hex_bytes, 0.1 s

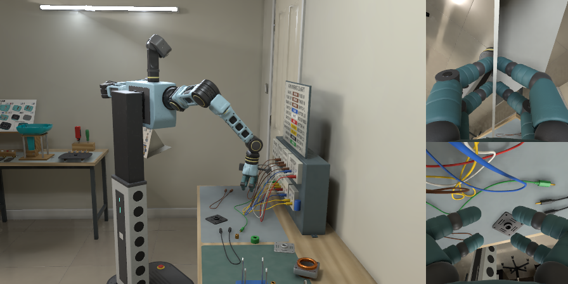R 164 570 1629, -8 100 3, -28 1 -96, 31, tips 19 -24 109, 19 23 109, -19 24 109, -19 -24 109. L -468 353 2551, -20 97 -15, 78 25 58, 0, tips 19 4 129, 19 -9 129, -19 -9 130, -19 3 129. Base. Camera 713, 0 21 98, 100 -1 0

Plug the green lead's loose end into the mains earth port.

7EF87A8667D87FB5D5B9C800800800800800800800800800800800800800800800800800800FFF800800800800800800800800800800800800800800800
